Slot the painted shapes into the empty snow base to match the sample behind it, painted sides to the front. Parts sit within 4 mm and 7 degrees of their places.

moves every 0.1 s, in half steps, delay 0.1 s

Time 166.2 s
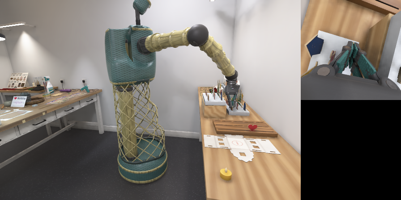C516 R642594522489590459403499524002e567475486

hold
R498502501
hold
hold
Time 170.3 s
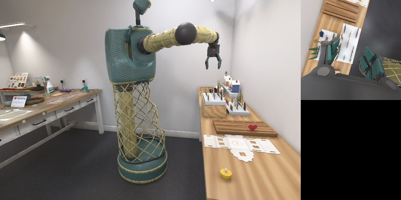C516 R615524548489590458403499524070e549474476

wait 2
R498498504
hold
R500498503
hold
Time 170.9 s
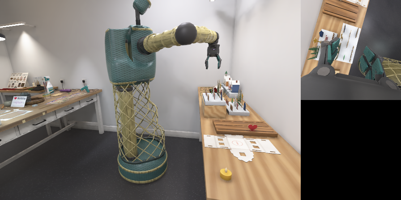C516 R615523549489590458403499524070e549474476

hold
hold
hold
hold
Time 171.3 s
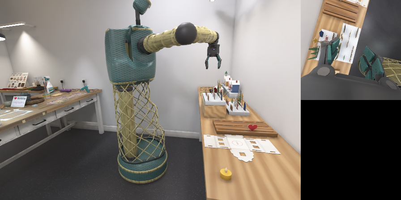C516 R615523549489590458403499524070e549474476

hold
hold
hold
hold
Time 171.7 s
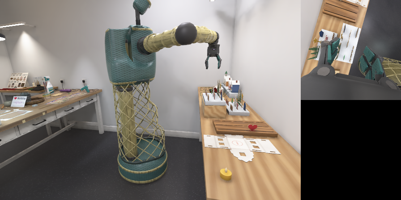C516 R615523549489590458403499524070e549474476

done
